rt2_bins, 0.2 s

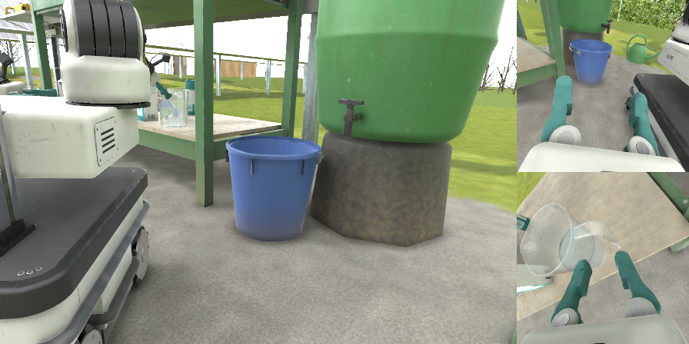R 684 -158 386, 54 -50 -68, -82 -51 -27, 30. L 416 110 380, -11 -99 -7, -98 12 -14, 72. Camera -507 -368 453, 95 -11 -29, -10 -99 4

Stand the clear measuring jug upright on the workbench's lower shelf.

0 119 144 150 128 128 128 148 128 128 128 128 128 128 0
